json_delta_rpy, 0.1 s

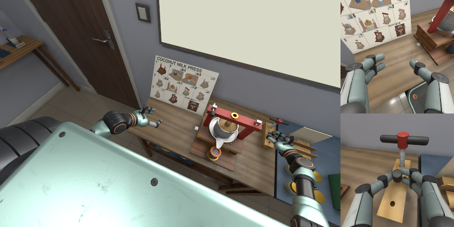R 639 -408 73, 85 22 -47, 25 -97 0, 15, tips 0 -17 145, 12 15 146, -12 16 146. L 402 239 202, 68 -32 -66, -45 -89 -4, 54, tips 0 36 146, 12 -35 147, -12 -35 147. Base. Camera 115 28 798, 48 21 -85, 41 -91 0

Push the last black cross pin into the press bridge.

{"right": {"position": {"x": 0.1, "y": -0.1, "z": 10.2}, "grip": 0.00}}
